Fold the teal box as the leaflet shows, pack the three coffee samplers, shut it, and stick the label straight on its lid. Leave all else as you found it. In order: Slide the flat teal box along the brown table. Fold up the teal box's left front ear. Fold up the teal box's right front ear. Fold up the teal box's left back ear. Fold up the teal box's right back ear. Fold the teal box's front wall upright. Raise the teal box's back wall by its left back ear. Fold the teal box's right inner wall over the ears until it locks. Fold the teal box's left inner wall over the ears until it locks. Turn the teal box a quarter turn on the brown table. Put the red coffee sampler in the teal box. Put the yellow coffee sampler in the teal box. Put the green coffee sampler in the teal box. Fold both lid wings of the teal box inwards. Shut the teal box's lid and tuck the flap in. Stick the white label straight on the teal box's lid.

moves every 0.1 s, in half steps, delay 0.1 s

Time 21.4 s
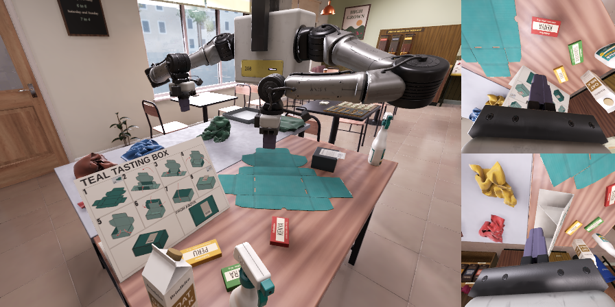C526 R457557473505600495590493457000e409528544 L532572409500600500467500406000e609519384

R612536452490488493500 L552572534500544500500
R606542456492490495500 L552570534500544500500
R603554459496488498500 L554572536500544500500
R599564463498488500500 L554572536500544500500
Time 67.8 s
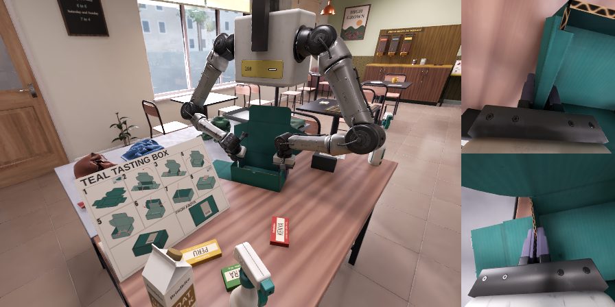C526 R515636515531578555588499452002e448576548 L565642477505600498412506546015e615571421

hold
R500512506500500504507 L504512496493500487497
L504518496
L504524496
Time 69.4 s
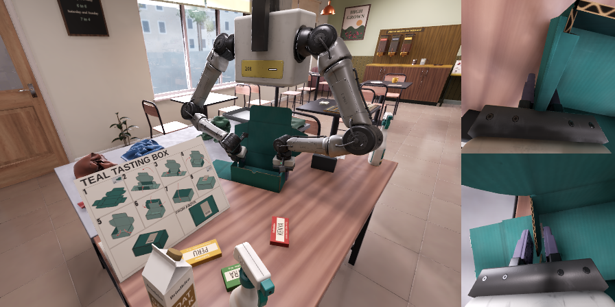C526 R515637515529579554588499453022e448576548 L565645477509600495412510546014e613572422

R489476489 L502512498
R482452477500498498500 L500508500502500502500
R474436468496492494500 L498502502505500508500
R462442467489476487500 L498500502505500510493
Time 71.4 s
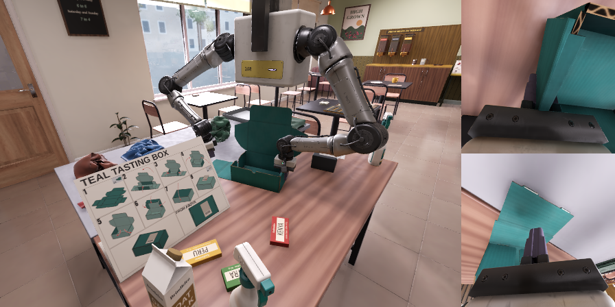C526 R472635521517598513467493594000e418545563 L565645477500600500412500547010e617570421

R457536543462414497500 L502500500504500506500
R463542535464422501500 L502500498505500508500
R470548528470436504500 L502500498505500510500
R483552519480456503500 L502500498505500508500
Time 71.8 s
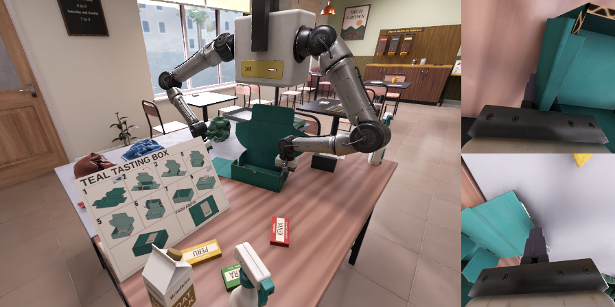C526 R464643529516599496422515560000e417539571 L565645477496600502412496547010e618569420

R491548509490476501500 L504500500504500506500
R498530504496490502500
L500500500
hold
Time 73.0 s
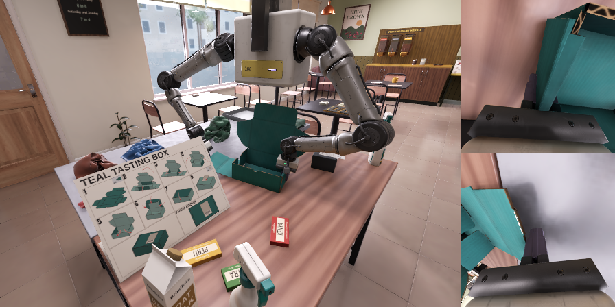C526 R469645527537591481419541542000e416538569 L566645477494600503412493546010e620567420

R546492477500500500510 L498500502496500494500
R542500477500500500500 L498500500496500494500
R533500482500500500522 L496500502496500494500
R523480486498500498500 L496500502
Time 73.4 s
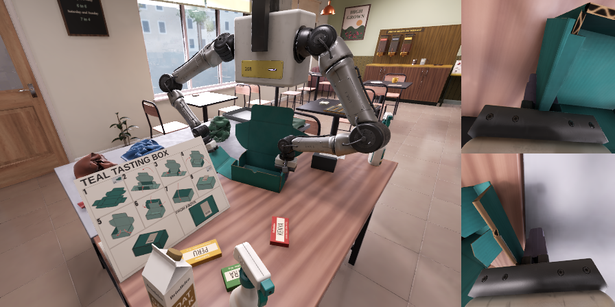C526 R478643523537591481420542542000e418541569 L565645477499600501411499546010e618569421

R519454491498500496532
R525438486496500494500
R542438479495500492526
R556448468495500490500
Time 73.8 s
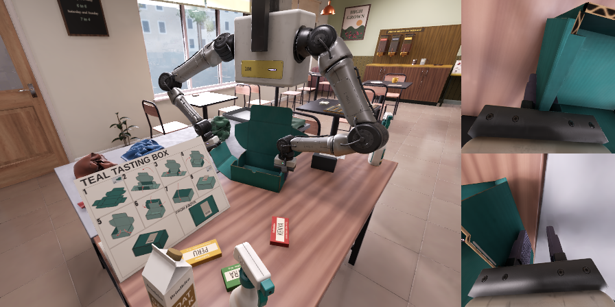C526 R483634520541589479421546541035e417540570 L565645477500600500411500546010e617570421

R569462463495500490522
R579482458495500490500
R583498458495500490500 L500500500500502500510
R577510460495500490500
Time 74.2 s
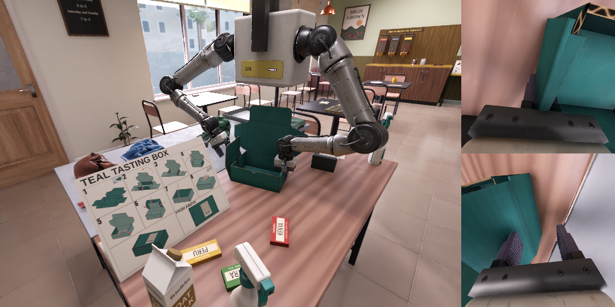C526 R497627513547585475425553539062e419544567 L565645477500600500411500546010e617570421

R571512463495500492488
R556510470496500494500
R544506477498500498486 L500500502500500500503
R519512487505500510500 L498504502500500500494
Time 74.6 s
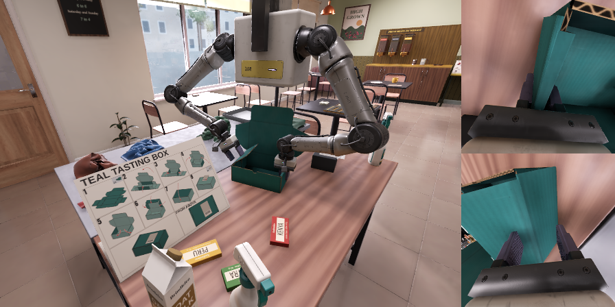C526 R510629506552581473428558538055e425555560 L565645477500600500412500547021e617570421

R502518498512500523493
R496524502516500529500
R494526504518500531496
R496530504518500533500
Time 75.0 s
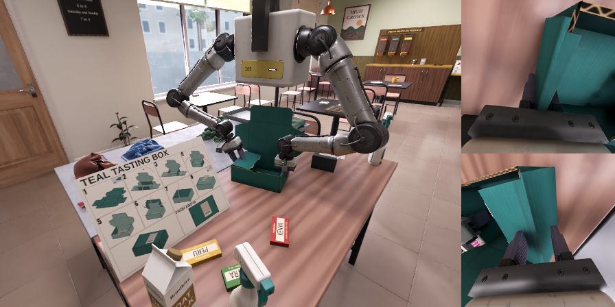C526 R511632505539590480421544542040e428560556 L565645477500600500411500546013e617570421

R498530502519500536496
R500534502521500538500
R500534502521500538500
R498532502517500535500
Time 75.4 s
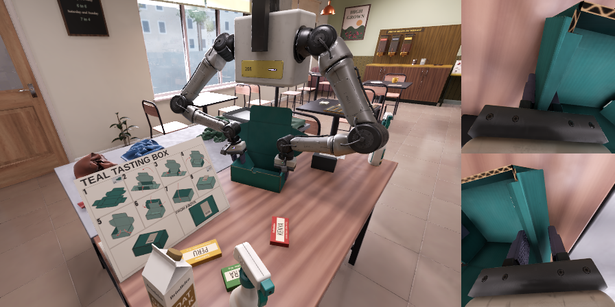C526 R512637505517598491413519546036e434567548 L565645477500600500412500547013e617570421

R498528502516500531500
R496526504514500525500
R494522506513500521474 L500504500
R485512509511500519500
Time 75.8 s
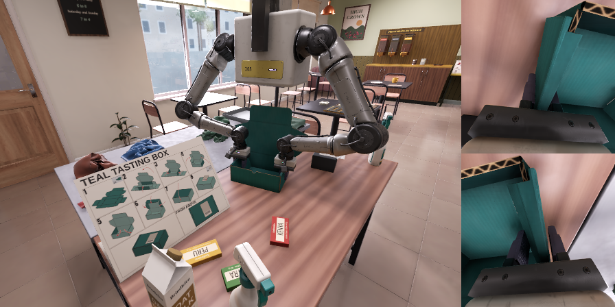C526 R512643505498600501411498546036e442572540 L565645477500600500412500547013e617570421

R479502513509500515500
R481498511
R487498507502500504500
R488500505502500506490
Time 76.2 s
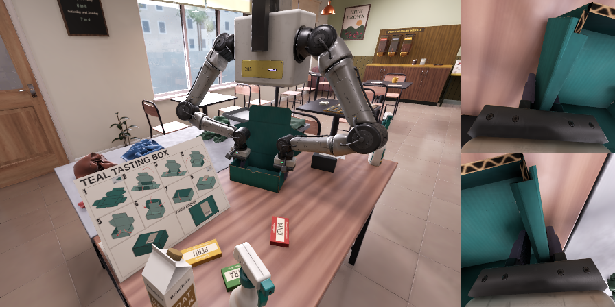C526 R510643506492600504412491546027e444573538 L564645477499600500412499547013e617570421

R490504505503500508490
R490506503505500510490
R490506503507500513491
R492506503505500510490
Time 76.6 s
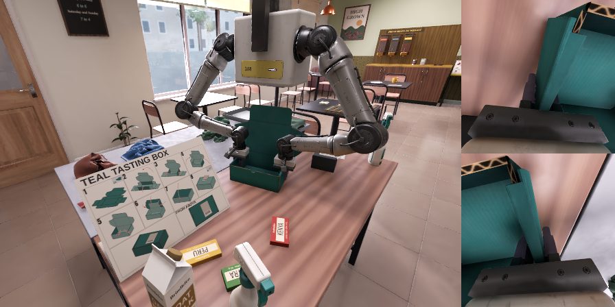C526 R510643506494600504412493547019e442572539 L564645477499600500412499547013e617570421

R494504504505500508491
R496506504505500510492
R496504502505500510493
R498502502503500508493
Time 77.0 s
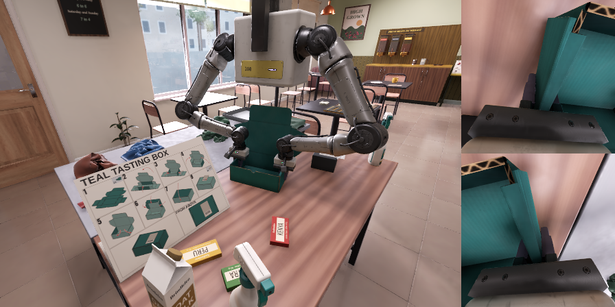C526 R509643506492600504412491546014e442573539 L564645477500600500412500547013e617570421

R498502502504500506493
R498504502503500508494
R498504502503500508494
R498504502503500508494
hold
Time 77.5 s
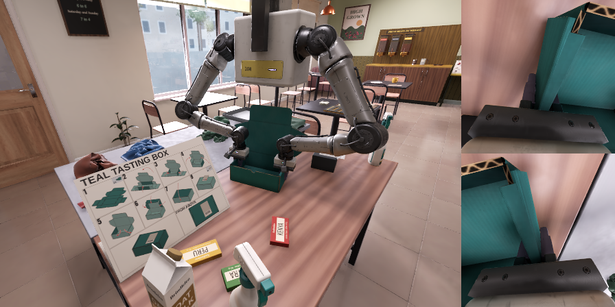C526 R509642506493600504412492546012e442573539 L564645477500600500412500547013e617570421

hold
R496512502505500508507
R496518502
R498520502504500506507
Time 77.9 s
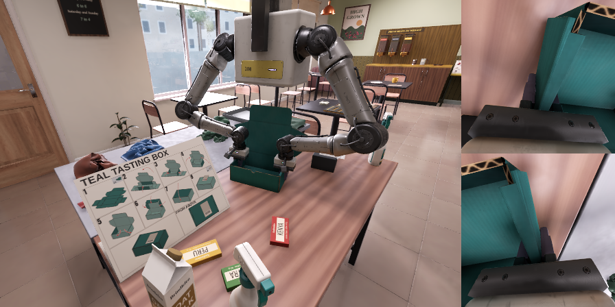C526 R509643506492600504412491546014e443573539 L564645477500600500412500547013e617570421

R498526502
R498530502502500504507
R498532502
R498528502
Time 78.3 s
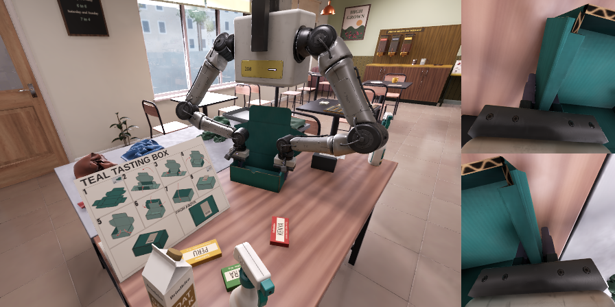C526 R509645506491600505412490546015e444573538 L564645477500600500412500547013e617570421

R498526502
R498526502
hold
hold
R496514500500500500512 L504502498500500500487
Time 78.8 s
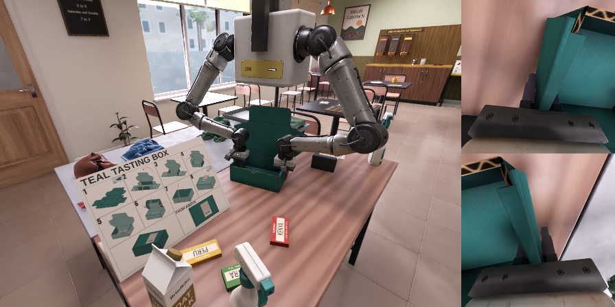C526 R509645506491599505412490546015e444573538 L564645477500600500412500547013e617570421

R494504500498500498517 L504500498
R492502497
hold
hold
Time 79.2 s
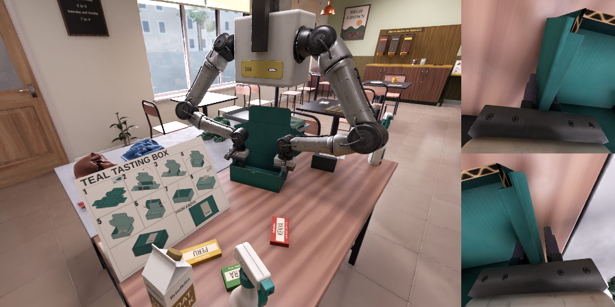C526 R509645506492600504412491546032e443573539 L564644477500600500412499547010e617570421

R496504500
R496490500500500498500
R496472500498500496500
R496438498497500492500
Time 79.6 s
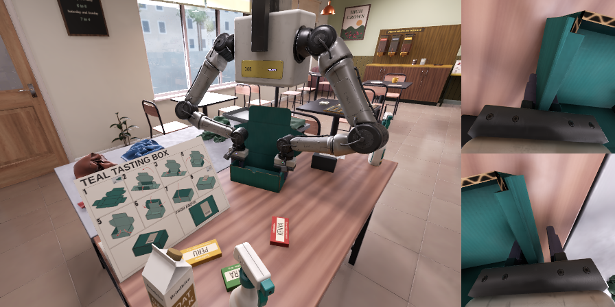C526 R508643506493600504412492546032e442573539 L565644477500600500412500547010e617570421

R494414500495500492508
R476406504495500492500
R455418513497500492500
R422438522
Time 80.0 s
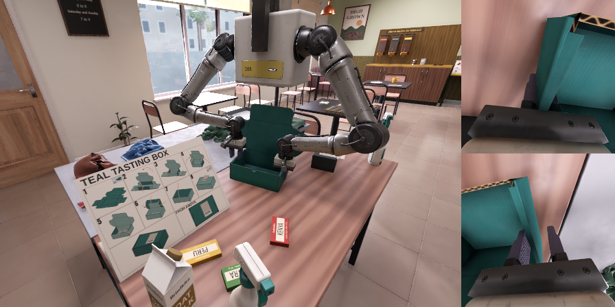C526 R506627507499600500411499546034e436567541 L563644478496600502412495546010e617570421

R391456532500500500500
R365468542
R502498500500500500500 L504500498500500500500
hold
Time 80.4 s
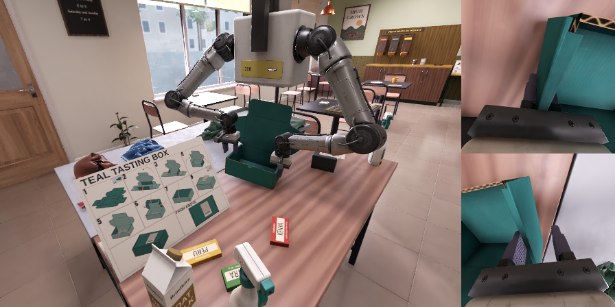C526 R501622508503600499411503545046e428561546 L559641479492600505412491546010e616570421

R492496503500500500500 L498502500
hold
hold
R509492493504502506500
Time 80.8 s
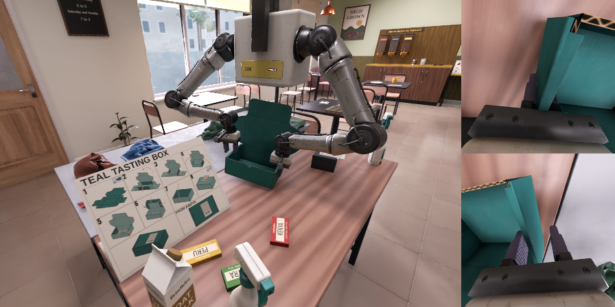C526 R501622508504600498411504545041e428560547 L558641480491599505412489546010e616570421

R517484489503502508500 L506504498
R519468489502502506500 L508506499496500494500
R506460498502500502500 L502504500497502492500
R486470505 L498504502495502490500
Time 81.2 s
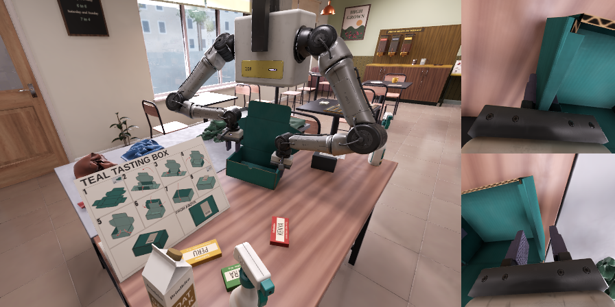C526 R504617506500600500412500547040e430563543 L559642479494600503411493546010e616570421

R469490510 L498504500495500492500
R444502522 L500506500496500494500
R419504532 L502504500498500496500
R397502537 L498502500500500498500
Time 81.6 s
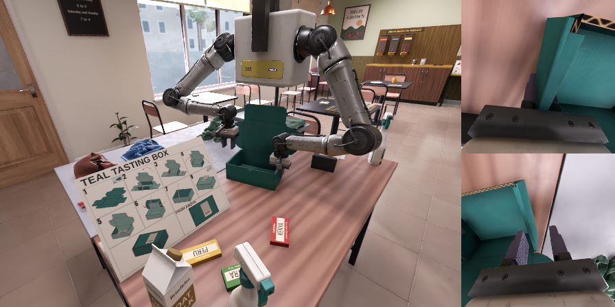C526 R495615509500600500411500546040e426558546 L560643479500600500411500546010e613572422

R391502540
R391504540
R395504538
R413502532
